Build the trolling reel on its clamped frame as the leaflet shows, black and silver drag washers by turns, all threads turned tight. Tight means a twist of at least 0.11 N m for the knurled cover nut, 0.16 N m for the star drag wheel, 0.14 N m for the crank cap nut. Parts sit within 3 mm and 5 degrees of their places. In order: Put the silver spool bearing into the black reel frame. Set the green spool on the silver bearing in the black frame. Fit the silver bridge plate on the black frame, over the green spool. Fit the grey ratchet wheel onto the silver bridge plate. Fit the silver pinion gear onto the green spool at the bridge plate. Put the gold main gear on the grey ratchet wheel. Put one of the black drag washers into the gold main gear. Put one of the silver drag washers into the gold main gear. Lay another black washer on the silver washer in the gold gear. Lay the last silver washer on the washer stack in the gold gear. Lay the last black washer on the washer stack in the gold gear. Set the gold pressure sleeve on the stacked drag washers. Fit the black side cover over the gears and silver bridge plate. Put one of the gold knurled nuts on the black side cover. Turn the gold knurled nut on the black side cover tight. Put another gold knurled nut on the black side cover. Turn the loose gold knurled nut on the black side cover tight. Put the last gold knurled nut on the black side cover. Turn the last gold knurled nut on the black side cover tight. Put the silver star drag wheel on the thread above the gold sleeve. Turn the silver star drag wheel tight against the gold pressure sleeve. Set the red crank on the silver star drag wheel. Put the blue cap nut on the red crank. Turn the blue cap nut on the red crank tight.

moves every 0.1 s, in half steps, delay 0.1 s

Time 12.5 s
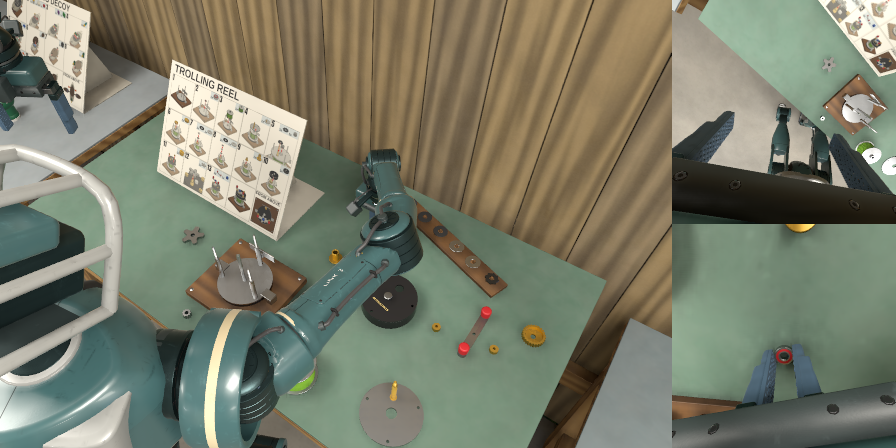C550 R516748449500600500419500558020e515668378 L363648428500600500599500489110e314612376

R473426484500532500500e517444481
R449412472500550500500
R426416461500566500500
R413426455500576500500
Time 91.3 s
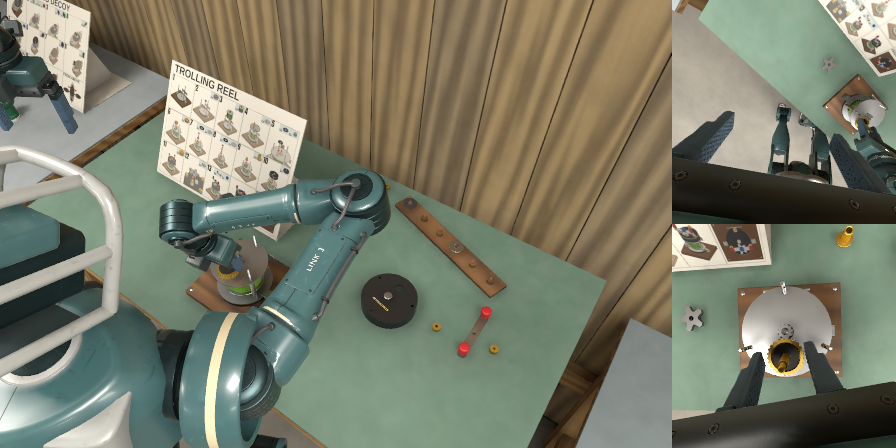C550 R436714405515594531590500457046e502652385 L363648428500600500599500489110e313613376

R505436502e507462485
R526452507500502500500e523474475
R553470512
R587490522500502500500
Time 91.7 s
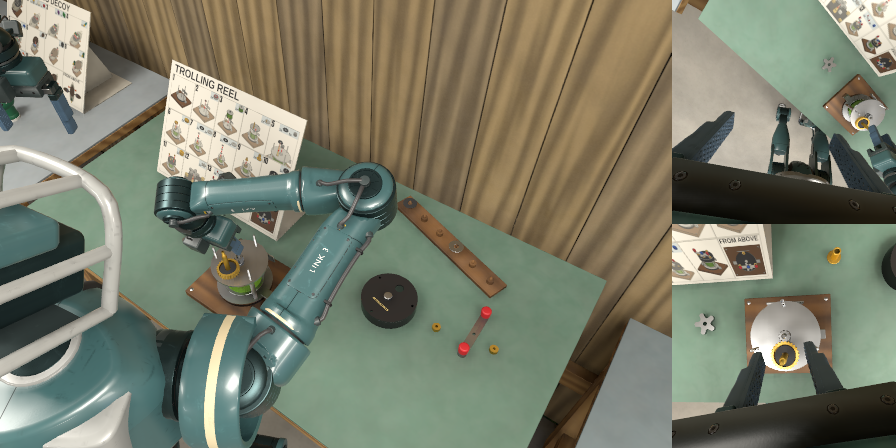C550 R442703407515594531590500457046e508647380 L363648428500600500599500489110e314613376

R613504529500504500500
R624514531500506500500
R631520531499506498500
R628522530499506498500
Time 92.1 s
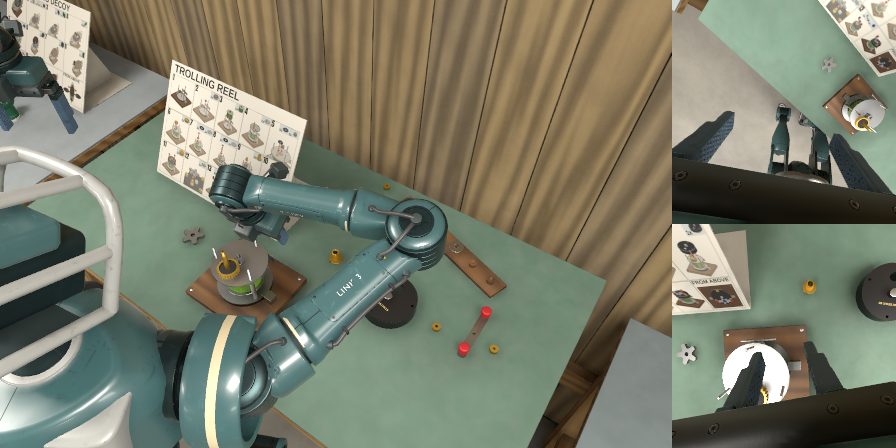C550 R467706413515594531589500454046e525654363 L363648428500600500599500489110e313613376

R626524531500506500500e548528421
R625526529500506500500e537522427
R625526529501506497500e531522433
R628528530501506497500e522522445
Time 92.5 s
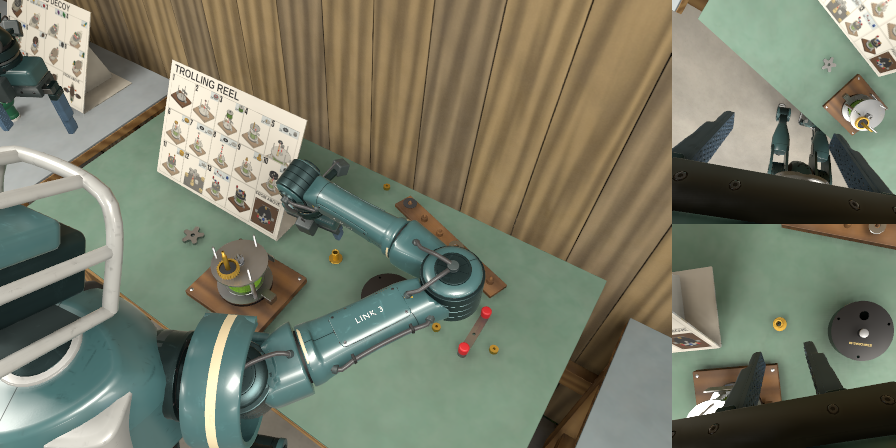C550 R493711420517594530587500450046e534659348 L363648428500600500599500489110e314613376

R625528529500508500500e516518456
R625530529500508500500e511514466
R625532529500506500500
R623534528501506497500
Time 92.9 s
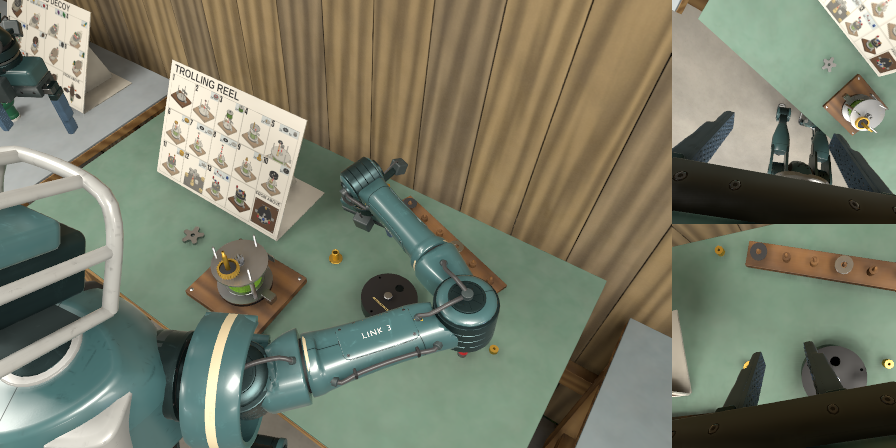C550 R521718426518594528584500446046e537663341 L363648428500600500599500489110e313613376

R621534528501506497500
R623538528
R618542527500504500500
R602548522
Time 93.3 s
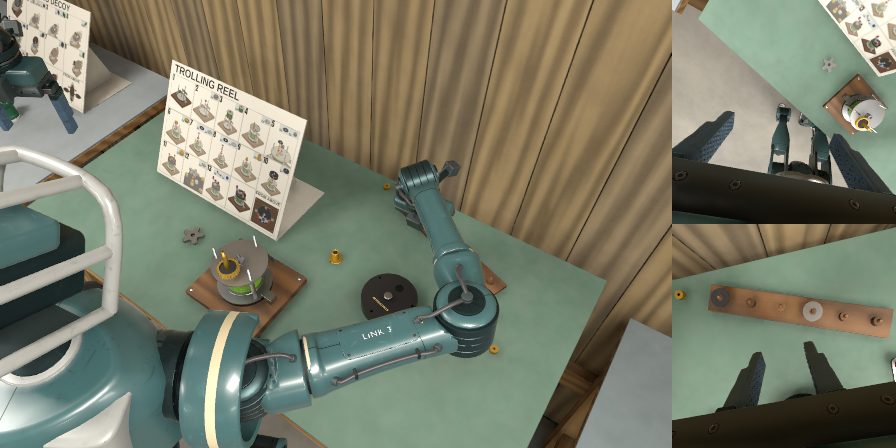C550 R547726432520594527582500443046e536666342 L363648428500600500599500489110e313613376

R584552520502502499500
R552548515
R525538510
R504520505
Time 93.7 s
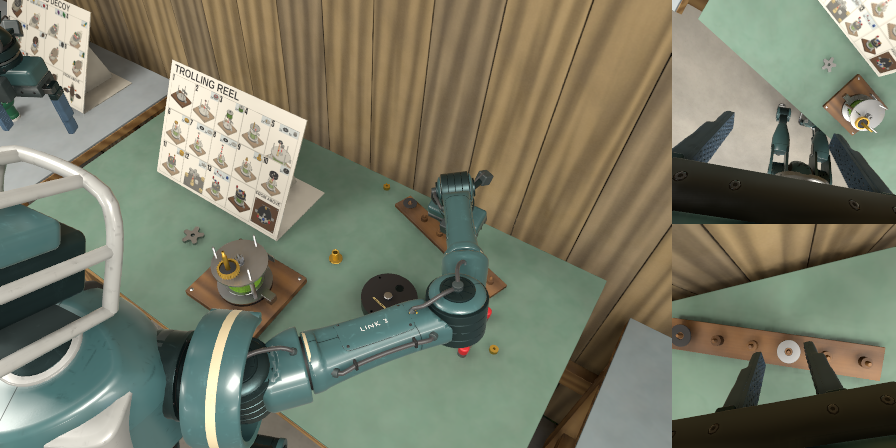C550 R559735434520594528581500442046e535669347 L364648428500600500599500489110e313613376

R499508503
hold
hold
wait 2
R499520498e499500504
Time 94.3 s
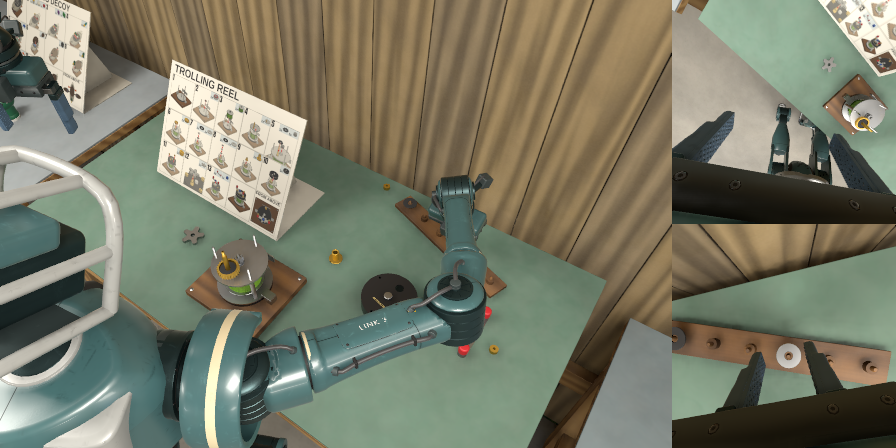C550 R559736435520594528581500442046e535669348 L363648428500600500599500489110e314613376

R501538496e498504507
R501542496
R499534498
R497520499
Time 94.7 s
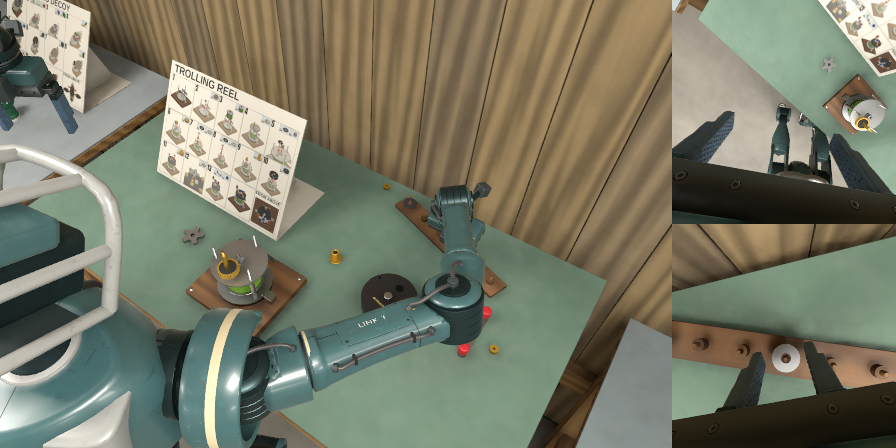C550 R560744434520594528581500442046e534671349 L363648428500600500599500489110e313612376

hold
R500500500
hold
R500500500500500500481
hold
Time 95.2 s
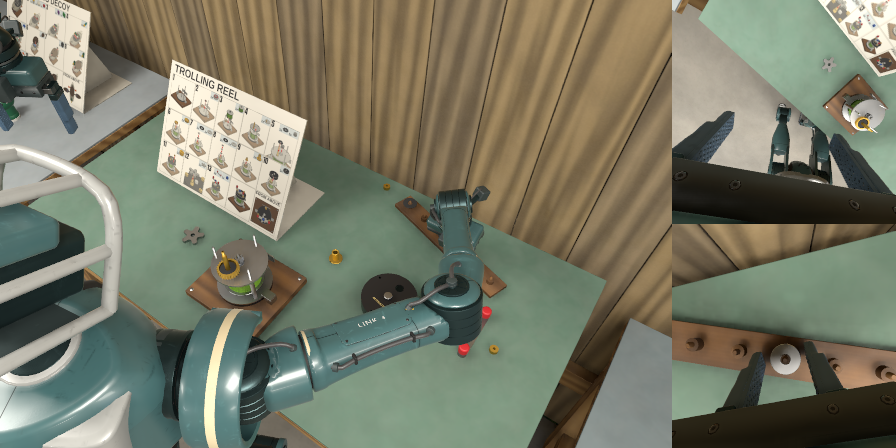C550 R559745434520594528581500442044e534671349 L363648428500600500599500489110e313612376

hold
hold
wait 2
R500496500500500500490
R498478501
